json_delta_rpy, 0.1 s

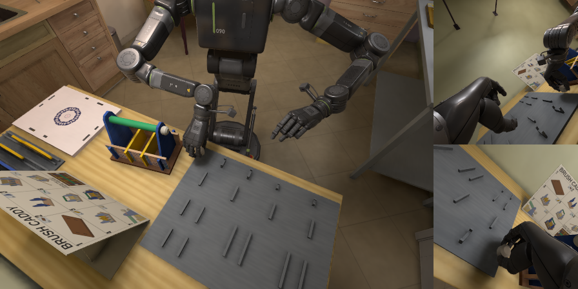R 489 -38 55, 0 0 -100, 97 -24 0, 21, tips 15 27 124, 21 63 126, 3 64 125, -12 58 122, -28 59 109. L 473 226 191, 50 -51 -70, -49 50 -71, 38, tips 15 -10 125, 15 -83 126, 6 -44 74, -10 -40 66, -21 -39 60. Base. Camera 897 117 720, -56 -12 -82, -20 98 -1

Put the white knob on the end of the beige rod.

{"right": {"position": {"x": -0.1, "y": -0.9, "z": 23.5}, "rotation": {"roll": 0.7, "pitch": 0.1, "yaw": -0.2}, "grip": 0.07, "index": {"index_x": 0.2, "index_y": -1.0, "index_z": 0.1}}, "left": {"grip": 0.41}}
